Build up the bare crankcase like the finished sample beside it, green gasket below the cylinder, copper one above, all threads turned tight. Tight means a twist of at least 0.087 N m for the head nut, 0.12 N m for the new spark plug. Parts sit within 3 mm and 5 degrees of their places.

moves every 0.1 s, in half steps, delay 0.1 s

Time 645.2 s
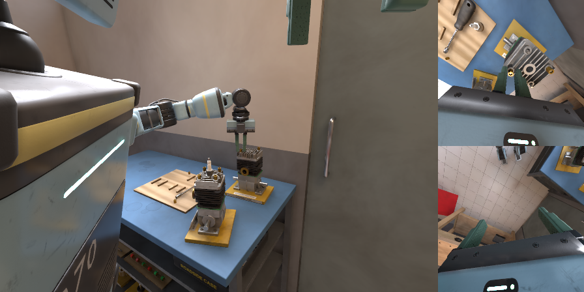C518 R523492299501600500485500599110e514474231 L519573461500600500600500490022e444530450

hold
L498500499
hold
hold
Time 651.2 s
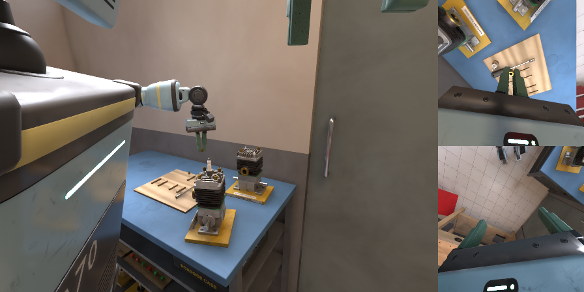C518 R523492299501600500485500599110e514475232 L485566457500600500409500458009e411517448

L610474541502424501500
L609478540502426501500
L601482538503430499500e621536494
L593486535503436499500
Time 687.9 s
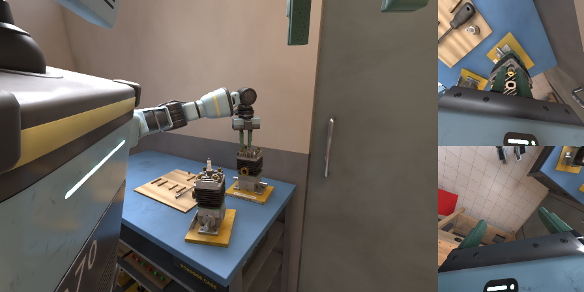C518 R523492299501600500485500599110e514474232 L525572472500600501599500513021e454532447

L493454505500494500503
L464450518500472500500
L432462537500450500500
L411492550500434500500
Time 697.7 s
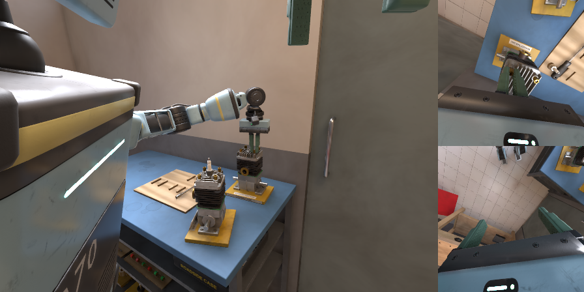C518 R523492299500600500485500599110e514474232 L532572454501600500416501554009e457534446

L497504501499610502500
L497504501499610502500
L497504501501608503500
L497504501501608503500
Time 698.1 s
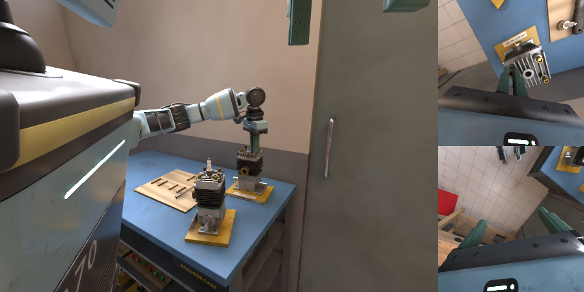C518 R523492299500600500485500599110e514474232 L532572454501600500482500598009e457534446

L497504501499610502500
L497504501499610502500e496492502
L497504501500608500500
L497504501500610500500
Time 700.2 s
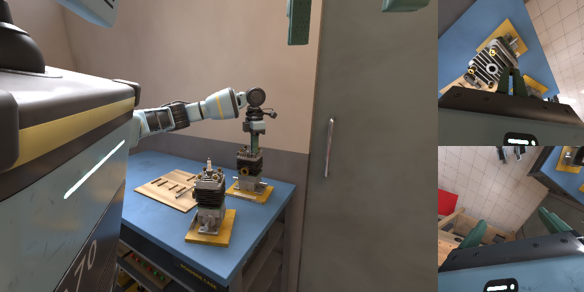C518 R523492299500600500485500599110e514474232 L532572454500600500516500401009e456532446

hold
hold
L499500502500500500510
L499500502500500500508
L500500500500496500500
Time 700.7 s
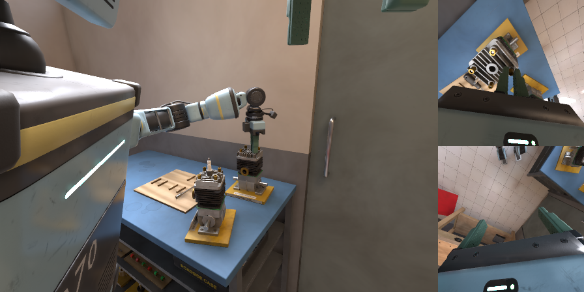C518 R523492299501600500485500599110e514474232 L532572454500600500516500401019e456532446

L501502498500464500500
L500502500502424501500
L500502500502402501500
L500502500500396500500
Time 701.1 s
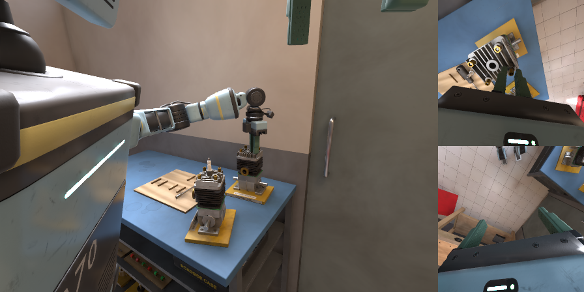C518 R523492299501600500485500599110e514474232 L532572454500600500551500414017e456533446

L500502500500394500500
L500500500500392500500
L500500500500392500500e497496501
L500500500502394501500
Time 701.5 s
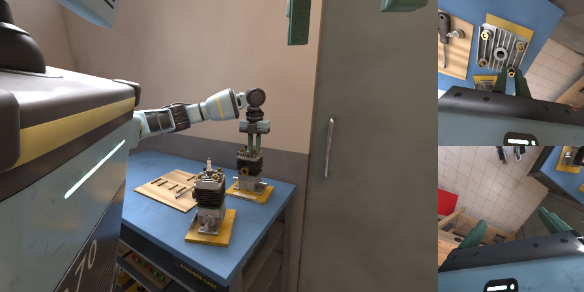C518 R523492299501600500485500599110e514474232 L532572454500600500597500478017e456534446

L500500500502394501500
L500500500500394500500
L500500500500394500500
L500500500500392500500
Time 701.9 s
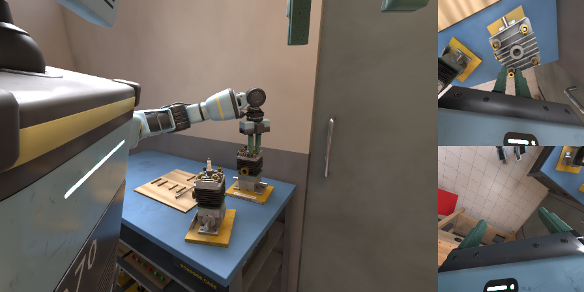C518 R523492299500600500485500599110e514474232 L532572454500600500584500554017e457534446

L501500498501392498500
L500500500500394500500e497498501
L500502500500394500500
L500500500500394500500
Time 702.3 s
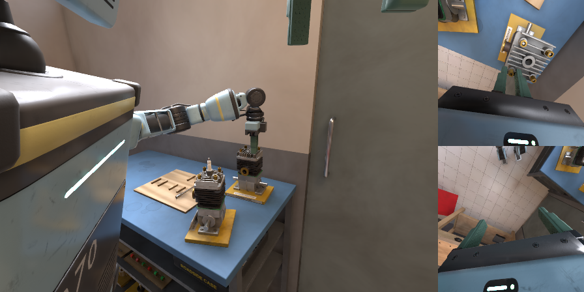C518 R523492299500600500485500599110e514474232 L532572454500600500519500598017e457535446

L500500500500394500500
L500500500502392501500
L500500500502392501500
L500500500500394500500e500498500
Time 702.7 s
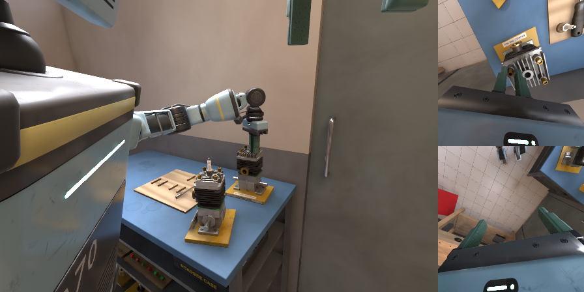C518 R523492299501600500485500599110e514474232 L532572454500600500442500581017e457536446

L500500500500394500500
L500500500501392498500
L500502500501394498500
L500500500500394500500
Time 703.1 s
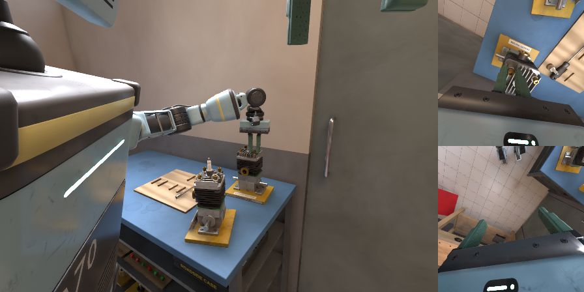C518 R523492299500600500485500599110e514474232 L532572454500600500401500514017e457536446

L500500500500394500500
L500500500500394500500e497500501
L500500500500424500500
L500500500500468500500
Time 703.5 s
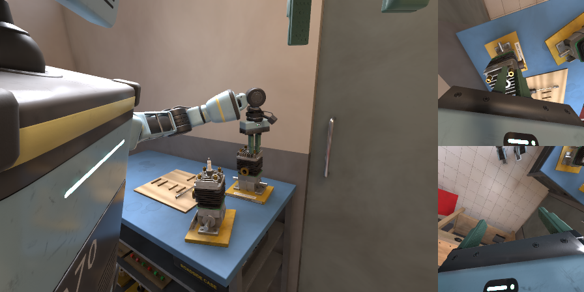C518 R523492299500600500485500599110e514475232 L532572454500600500419500441017e457537446

hold
L500500500500500500483
hold
hold
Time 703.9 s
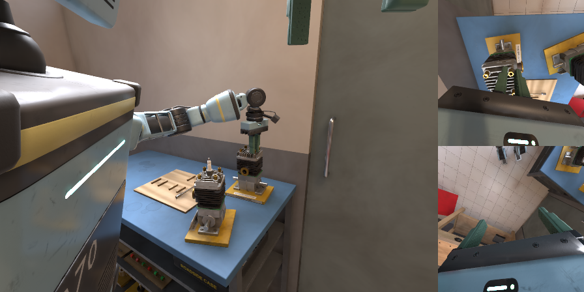C518 R523492299501600500485500599110e514474232 L532572454500600500424500436010e458537446

hold
L500498500500502500500
L500498500500532500500
L500498500500576500500
L500498500500600500500
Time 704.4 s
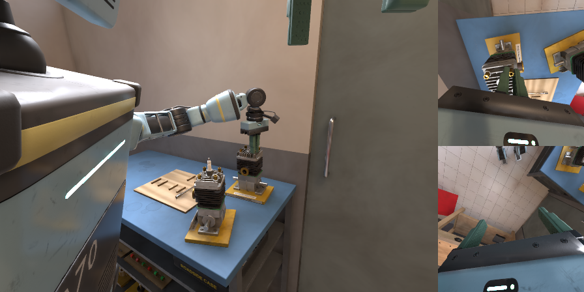C518 R523492299500600500485500599110e514475232 L532572454500600500413500450009e457537446

L500498500500604500500
L500498500500606500500
L500498500500606500500
L500498500500606500500e499490502
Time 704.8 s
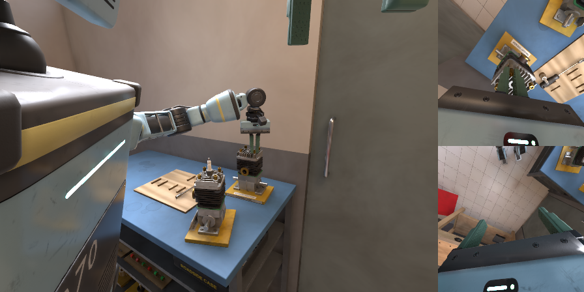C518 R523492299500600500485500599110e514474232 L532572454500600500404500527009e457537446

L500498500499606502500
L500498500499606502500
L500498500500606500500
L500498500500606500500
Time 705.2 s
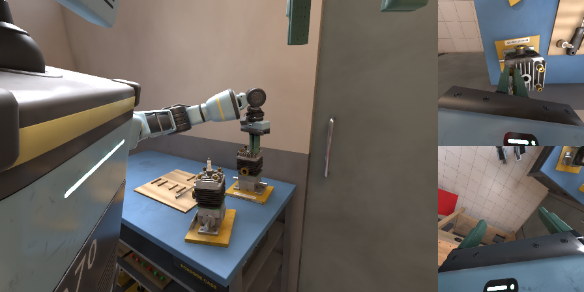C518 R523492299500600500485500599110e514474232 L532572454500600500452500588009e457535446

L500498500500606500500
L500498500500606500500
L499498502499606502500e499490502
L499498502499606502500
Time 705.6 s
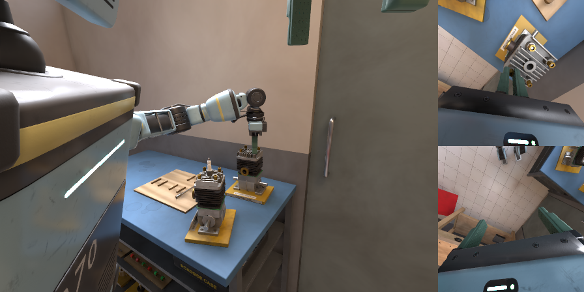C518 R523492299501600500485500599110e514474232 L532572454500600500530500595009e457534446

L499498502500606500500
L499498502500584500500
L499498502500556500500
L499498502500540500500
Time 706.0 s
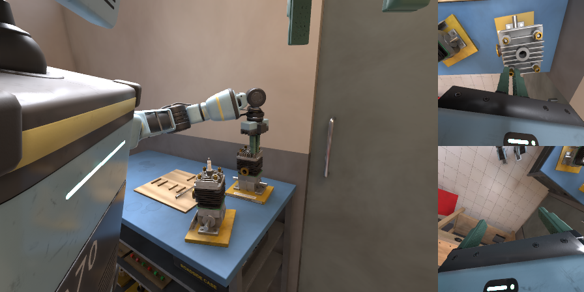C518 R523492299501600500485500599110e514475232 L532572453500600500583500555009e457534446

L499498502500536500500
L499498502500534500500
L499498502500534500500
L499498502500556500500
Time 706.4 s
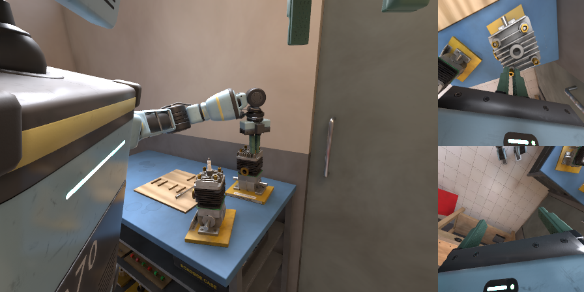C518 R523492299501600500485500599110e514475232 L532572453500600500595500530009e457534446

L499498502500584500500
L499498502500600500500
L499498502500606500500e499492502
L499498502500606500500
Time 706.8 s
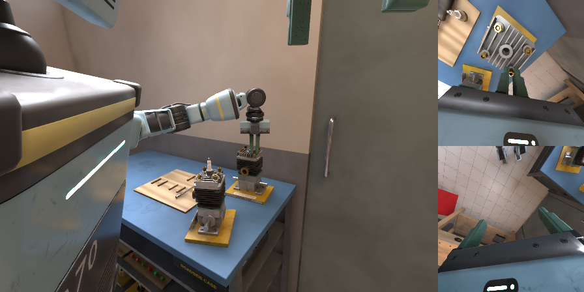C518 R523492299500600500485500599110e514475232 L532572453500600500595500467009e456534446

L499498502500606500500
L501498503500606500500
L502498501500604500500
L502498501500574500500
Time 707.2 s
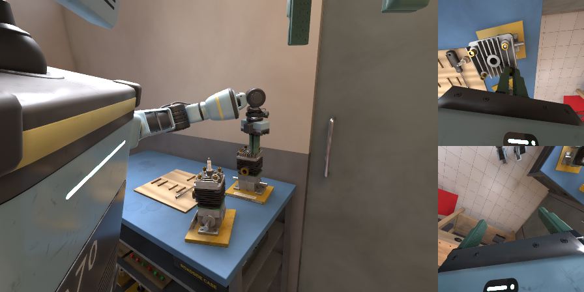C518 R523492299500600500485500599110e514475232 L532572454500600500542500409009e456533446

L500498500500532500500
hold
hold
L502498501500500500510
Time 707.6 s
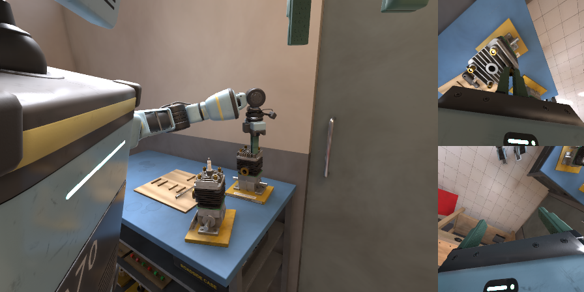C518 R523492299500600500485500599110e514475232 L532572454500600500520500402009e456533446

L502498501500500500508
L500500500500498500500
L498500499500468500500
L498500499500424500500e500496500
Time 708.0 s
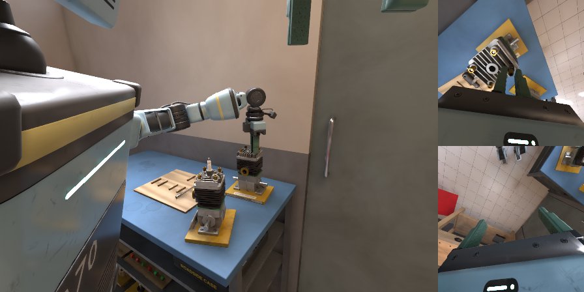C518 R523492299500600500485500599110e514475232 L532572454501600500523500403017e456533446

L500500500500400500500
L500500500500394500500
L500502500500394500500
L502500501500394500500
